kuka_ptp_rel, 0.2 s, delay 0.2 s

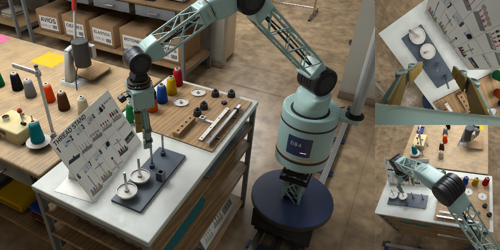R joints 35 41 75 0 64 4, 770 -514 200, 0 0 -100, -63 -78 0, 104. Torso joints 67. Camera 1784 256 1155, -71 -40 -58, -48 88 0

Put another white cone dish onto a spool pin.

PTP_REL {A1 2.68, A2 -1.99, A3 4.90, A4 0.40, A5 -2.73, A6 3.87}
GRIP(106.2)
